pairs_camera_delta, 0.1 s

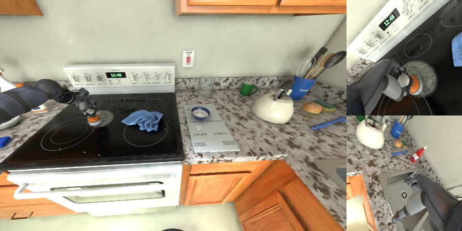R 573 149 221, 0 78 63, 75 -41 51, 96, tips 15 -12 123, 21 106 124, 4 106 125, -13 107 122, -28 104 102. L -446 -15 627, 0 76 65, 8 65 -76, 32, tips 12 -22 123, 24 -69 125, 5 -70 124, -10 -43 56, -22 -42 51. Base. Head 4 39. Camera 448, 0 -78 -63

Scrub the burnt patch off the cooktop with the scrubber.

R: position x=+0 y=-1 z=+2 rotation rx=-0.1 ry=+0.0 rz=+0.0 | L: position x=+45 y=+6 z=+15 rotation rx=-1.6 ry=+0.1 rz=+0.0 grip=-15 thumb thumb_x=+7 thumb_y=-36 thumb_z=-13 index index_x=-3 index_y=+18 index_z=-6 middle middle_x=+0 middle_y=+18 middle_z=-6 ring ring_x=+0 ring_y=+1 ring_z=+0 little little_x=+1 little_y=+1 little_z=+0 | base forward=+0 left=+0 turn_left=+0.0 | head pan=-0.1 tilt=+0.0
